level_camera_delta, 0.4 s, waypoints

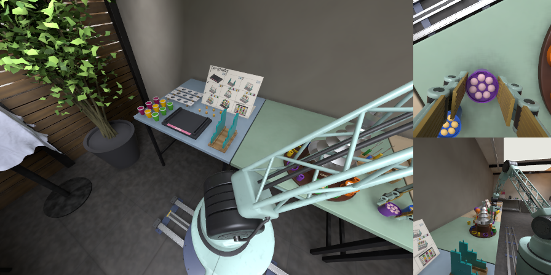R 788 635 187, 0 100 0, -44 0 90, 51. Base. Camera 1443, 0 73 68, 100 0 0

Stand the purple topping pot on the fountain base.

R495483500500502500497
